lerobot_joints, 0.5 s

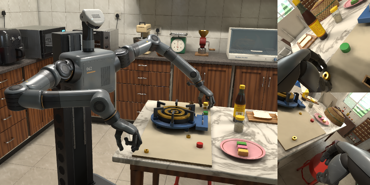R joints 32 78 -31 116 85 -56 -4, 564 -250 123, 0 0 -100, 71 70 0, 30, tips 17 23 123, 26 70 125, 6 70 124, -13 40 66. L joints 88 110 -127 89 130 -19 -24, 444 659 33, 0 0 -100, -99 -13 0, 39, tips 17 -19 124, 26 -74 125, 6 -75 125, -13 -40 67. Torso joints 560. Base. Camera 1270 -1042 681, -61 74 -29, 77 64 2
{"right_j1.pos": 31.9, "right_j2.pos": 77.8, "right_j3.pos": -31.2, "right_j4.pos": 116.2, "right_j5.pos": 84.6, "right_j6.pos": -56.3, "right_j7.pos": -3.9, "right_grip.pos": 31, "right_thumb_x.pos": 16.6, "right_thumb_y.pos": 23.3, "right_thumb_z.pos": 123.2, "right_index_x.pos": 25.6, "right_index_y.pos": 69.7, "right_index_z.pos": 124.9, "right_middle_x.pos": 5.6, "right_middle_y.pos": 70.4, "right_middle_z.pos": 124.4, "right_ring_x.pos": -13.1, "right_ring_y.pos": 40.4, "right_ring_z.pos": 66.4, "left_j1.pos": 88.3, "left_j2.pos": 109.7, "left_j3.pos": -126.8, "left_j4.pos": 88.8, "left_j5.pos": 129.5, "left_j6.pos": -19.0, "left_j7.pos": -23.7, "left_grip.pos": 41, "left_thumb_x.pos": 16.8, "left_thumb_y.pos": -18.5, "left_thumb_z.pos": 123.6, "left_index_x.pos": 26.0, "left_index_y.pos": -74.1, "left_index_z.pos": 125.0, "left_middle_x.pos": 5.6, "left_middle_y.pos": -74.5, "left_middle_z.pos": 124.8, "left_ring_x.pos": -13.1, "left_ring_y.pos": -40.2, "left_ring_z.pos": 66.8, "t1.pos": 560.1, "forward.pos": 0.0, "left.pos": 0.0, "turn_left.pos": 0.0}

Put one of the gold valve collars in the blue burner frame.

{"right_j1.pos": 32.0, "right_j2.pos": 77.7, "right_j3.pos": -31.2, "right_j4.pos": 116.2, "right_j5.pos": 84.6, "right_j6.pos": -56.4, "right_j7.pos": -3.8, "right_grip.pos": 32, "right_thumb_x.pos": 16.5, "right_thumb_y.pos": 23.3, "right_thumb_z.pos": 123.2, "right_index_x.pos": 25.6, "right_index_y.pos": 69.6, "right_index_z.pos": 124.9, "right_middle_x.pos": 5.6, "right_middle_y.pos": 70.3, "right_middle_z.pos": 124.4, "right_ring_x.pos": -13.3, "right_ring_y.pos": 40.4, "right_ring_z.pos": 66.5, "left_j1.pos": 87.3, "left_j2.pos": 108.5, "left_j3.pos": -126.9, "left_j4.pos": 87.8, "left_j5.pos": 132.7, "left_j6.pos": -18.2, "left_j7.pos": -26.3, "left_grip.pos": 24, "left_thumb_x.pos": 16.9, "left_thumb_y.pos": -25.8, "left_thumb_z.pos": 123.6, "left_index_x.pos": 24.7, "left_index_y.pos": -63.0, "left_index_z.pos": 124.4, "left_middle_x.pos": 5.6, "left_middle_y.pos": -65.5, "left_middle_z.pos": 124.8, "left_ring_x.pos": -13.1, "left_ring_y.pos": -40.5, "left_ring_z.pos": 67.0, "t1.pos": 560.0, "forward.pos": 0.0, "left.pos": 0.0, "turn_left.pos": 0.0}
